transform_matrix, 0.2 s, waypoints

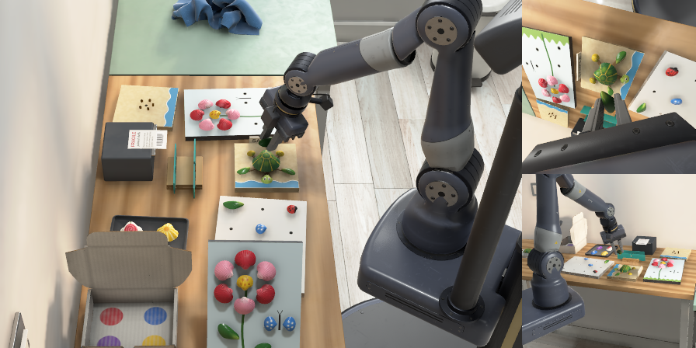R 453 37 921, 31 2 -95, -85 46 -26, 21. Camera -189 1253 2230, 33 -61 -72, -86 -51 4
matrix: -0.432 -0.847 0.309 0.453 -0.887 0.461 0.025 0.037 -0.163 -0.264 -0.951 0.921; gripper: 0.021

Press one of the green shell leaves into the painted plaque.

matrix: -0.210 -0.943 0.259 0.512 -0.977 0.211 -0.024 -0.033 -0.032 -0.258 -0.966 0.913; gripper: 0.011
